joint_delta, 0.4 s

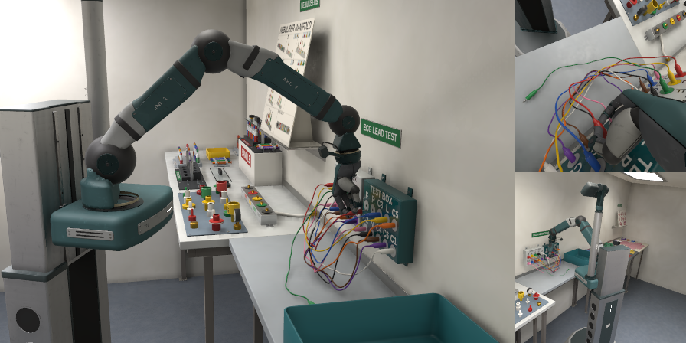R joints -21 38 85 48 -105, 618 174 184, 46 -45 -77, -39 68 -63, 1, tips 19 35 106, 19 56 107, 6 46 63. Torso joints 673. Base. Camera 652 -1091 575, -21 95 -22, 98 22 0

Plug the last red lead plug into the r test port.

R500522463514500499t501508496i502492495m500500499
